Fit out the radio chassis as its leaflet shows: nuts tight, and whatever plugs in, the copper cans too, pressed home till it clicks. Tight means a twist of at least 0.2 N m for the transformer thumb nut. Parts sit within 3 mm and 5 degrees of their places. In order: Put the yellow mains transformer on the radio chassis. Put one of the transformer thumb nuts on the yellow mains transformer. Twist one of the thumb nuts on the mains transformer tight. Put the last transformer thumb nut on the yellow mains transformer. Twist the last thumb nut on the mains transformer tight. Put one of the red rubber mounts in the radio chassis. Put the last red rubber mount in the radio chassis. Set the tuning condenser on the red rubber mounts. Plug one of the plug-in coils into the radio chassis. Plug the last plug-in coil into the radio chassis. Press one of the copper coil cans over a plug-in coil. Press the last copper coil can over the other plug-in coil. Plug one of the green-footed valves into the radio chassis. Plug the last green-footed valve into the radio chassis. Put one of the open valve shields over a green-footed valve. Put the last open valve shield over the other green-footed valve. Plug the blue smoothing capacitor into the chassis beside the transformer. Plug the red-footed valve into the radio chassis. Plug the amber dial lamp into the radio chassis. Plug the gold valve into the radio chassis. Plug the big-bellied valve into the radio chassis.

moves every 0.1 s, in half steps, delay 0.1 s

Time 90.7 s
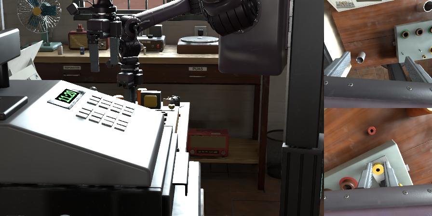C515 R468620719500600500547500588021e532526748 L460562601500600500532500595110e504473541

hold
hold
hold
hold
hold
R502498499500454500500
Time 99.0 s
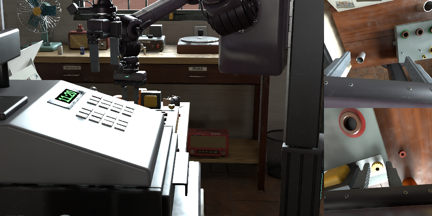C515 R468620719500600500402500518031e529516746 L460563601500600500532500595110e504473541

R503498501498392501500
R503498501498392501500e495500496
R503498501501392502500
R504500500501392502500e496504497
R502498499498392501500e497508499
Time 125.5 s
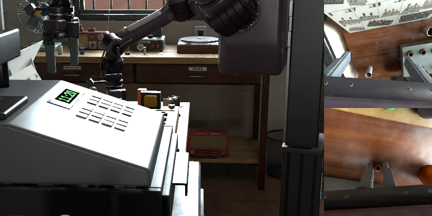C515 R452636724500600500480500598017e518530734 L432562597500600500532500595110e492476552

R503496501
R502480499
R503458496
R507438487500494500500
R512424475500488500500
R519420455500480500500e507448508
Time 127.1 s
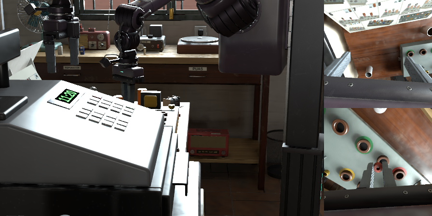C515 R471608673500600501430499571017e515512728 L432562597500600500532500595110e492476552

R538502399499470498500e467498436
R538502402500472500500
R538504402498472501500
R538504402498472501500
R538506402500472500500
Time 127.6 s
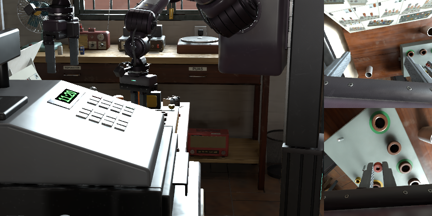C515 R481609645500600500413500549017e506513711 L432562597500600500532500595110e492476552

R535508410500474500500
R532508421498480501500
R524512444498488501500e494506444
R517514464
R509508484498498501500
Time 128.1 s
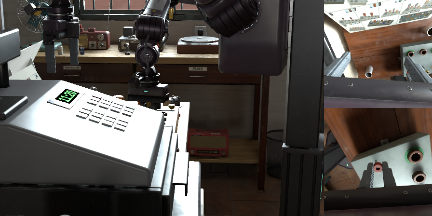C515 R488613624500600500405500532017e502515692 L432562597500600500532500595110e492476552

hold
hold
hold
hold
hold
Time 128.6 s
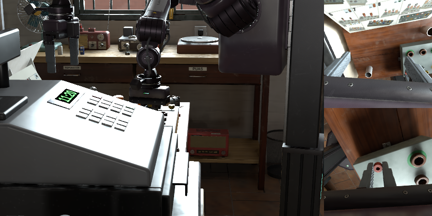C515 R489613623500600500405500532017e502516690 L432562597500600500533500595110e492476552

R504500503
R504502507
R506504511
R506504511
R504504511
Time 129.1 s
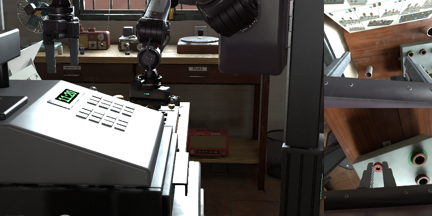C515 R489614624500600500405500532017e502516691 L432562597500600500532500595110e492476552

R504504511
R505506509
R505508504502500499500
R503508501
R502508499
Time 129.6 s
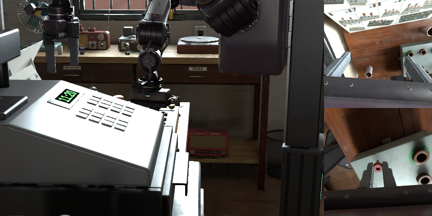C515 R490616626500600500405500532017e502517692 L432562597500600500532500595110e492476552

R503510501
R503514501
R503498501
hold
hold
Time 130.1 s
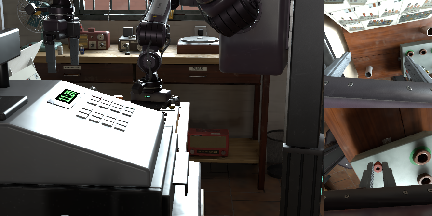C515 R490616626500600500405500532017e502518692 L432562597500600500532500595110e492476552

hold
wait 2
R503500501
R503504501
R503508501
R503512501
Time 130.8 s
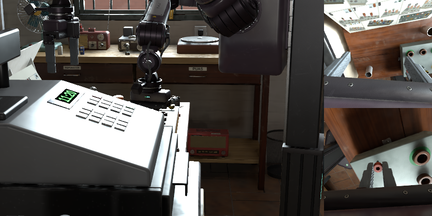C515 R490617626500600501405500532017e502518692 L432562597500600500532500595110e492476552

R503516501
R501500502
hold
hold
hold
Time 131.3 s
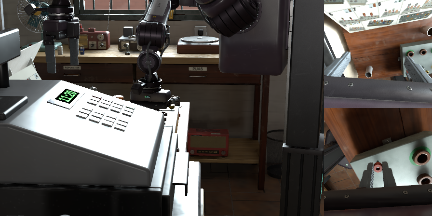C515 R490617626501600501405501532017e502518692 L432563597500600500532500595110e492476552

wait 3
R500502500
R500504500
hold
hold
R503504501
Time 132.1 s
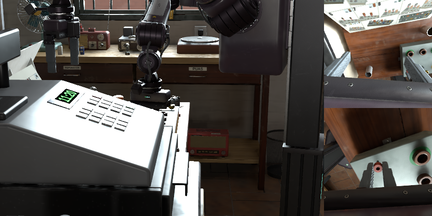C515 R490617626501600501405500532017e502518692 L433562597500600500532500595110e492476552

hold
hold
hold
hold
hold
R503502501
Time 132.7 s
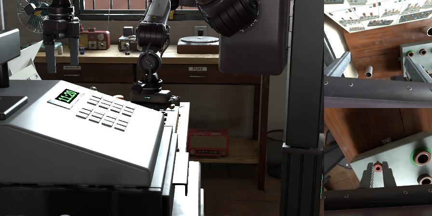C515 R490617626500600501405500532017e502518692 L432562597500600500532500595110e492476552

hold
R504502503
R504504503
R503504501
R501504502
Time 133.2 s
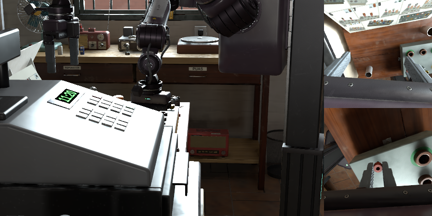C515 R490618626500600500405500532017e502519692 L432562597500600500532500595110e492476552

R503506501
R503506501
R501504502499500503500
R501504502
R503506501
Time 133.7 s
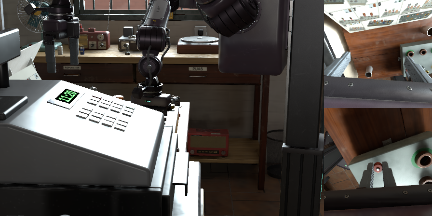C515 R490620626499600500405499532017e502520692 L432562597500600500532500595110e492476552

R503506501
R503506501
R503506501
R501506502
R501504502
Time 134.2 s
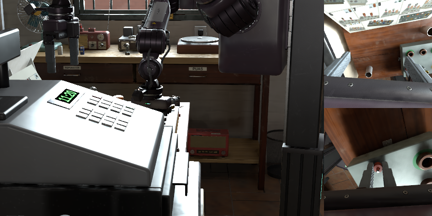C515 R490622626499600500405499532017e502521691 L432562597500600500532500595110e492476552

R501504502
R503506501
R503508501499500503500
hold
R501508502500500500500
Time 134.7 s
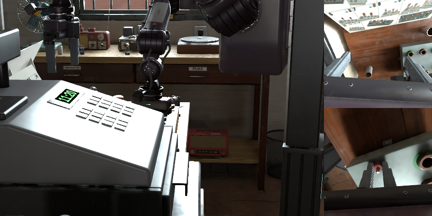C515 R490622626499600500405499532017e502521691 L433562597500600500533500595110e492476552

R502506504
hold
hold
R503498501
hold
hold
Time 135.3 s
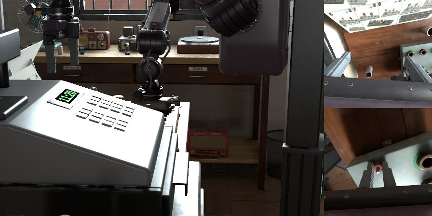C515 R490622626499600500405499532017e502521691 L432562597500600500532500595110e492476552

hold
hold
R501500502500500500515
R501500502500500500510
hold
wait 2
